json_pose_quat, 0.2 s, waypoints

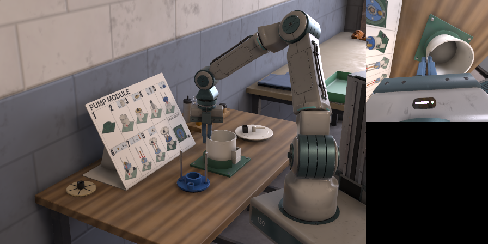R 100 -480 91, 0 0 -100, -83 55 0, 4. Base. Camera 949 901 808, -45 -81 -37, -88 48 -1
{"arm": {"position": [0.100, -0.480, 0.091], "rotation": [0.000, -0.472, 0.881, 0.001], "gripper": 0.004}, "base": [0.000, 0.000, 0.000]}

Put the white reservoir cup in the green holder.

{"arm": {"position": [0.101, -0.481, 0.086], "rotation": [0.000, -0.473, 0.881, 0.001], "gripper": 0.000}}
